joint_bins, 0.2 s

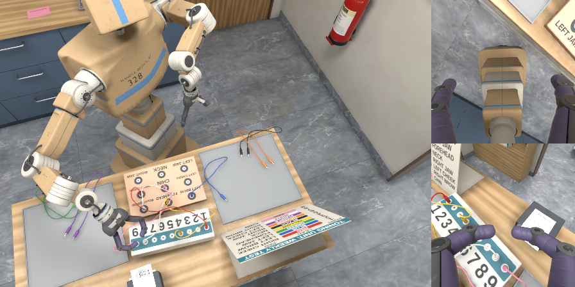R joints 21 73 9 92 -67 -16 173, 495 -581 227, 78 -2 -63, -2 -100 0, 19, tips 0 -18 130, 0 18 131. L joints 118 -14 -103 78 -76 29 -87, 347 -18 188, 0 0 -100, 0 -100 0, 126, tips 0 75 146, 0 -74 147. Torso joints 530. Base. Camera 787 -650 1310, -21 43 -88, 87 50 3

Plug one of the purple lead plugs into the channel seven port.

142 143 108 133 107 127 122 46 128 126 128 128 130 128 128 128 128 128 128 128 128 255 128 128 128 128 128 128 128 128 128 128
